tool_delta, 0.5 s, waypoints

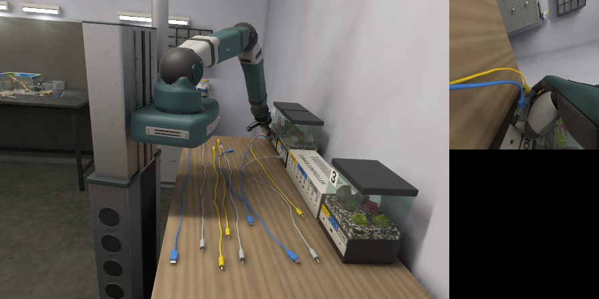R 270 455 1399, 55 83 7, -5 -5 100, 4, tips 23 32 107, 18 58 108, 7 45 63. Base. Camera 491, 3 35 94, 100 -8 0

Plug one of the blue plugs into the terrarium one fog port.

R505501499500500498496t498522485i505477483m500500500 B500500500
